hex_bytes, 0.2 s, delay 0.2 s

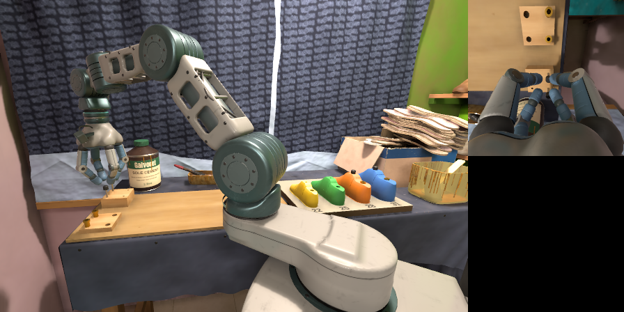R -373 221 592, 1 100 0, -81 1 59, 26, tips 0 -22 157, 23 0 157, 0 22 158, -22 0 158. Base. Camera 324, 0 25 97, 100 -1 0

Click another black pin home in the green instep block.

809805842800800800D69800800800800800800800800800800800800800800800
